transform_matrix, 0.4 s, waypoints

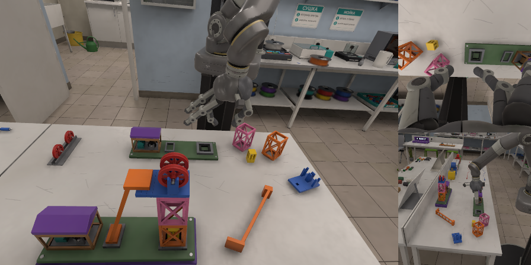R 457 111 170, -13 -5 -99, 31 -95 1, 45, tips 0 -37 176, 30 125 157, 0 31 178, -30 124 157. Camera 1021 162 521, -79 -19 -59, -29 95 8
matrix: 0.940 0.314 -0.135 0.457 0.310 -0.949 -0.050 0.111 -0.144 0.006 -0.990 0.170; gripper: 0.045; thumb: 0.000 -0.037 0.176; index: 0.030 0.125 0.157; middle: 0.000 0.031 0.178; ring: -0.030 0.124 0.157

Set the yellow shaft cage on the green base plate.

matrix: 0.924 0.313 -0.219 0.435 0.304 -0.950 -0.073 0.212 -0.230 0.000 -0.973 0.120; gripper: 0.033; thumb: 0.000 -0.032 0.176; middle: 0.000 0.030 0.179
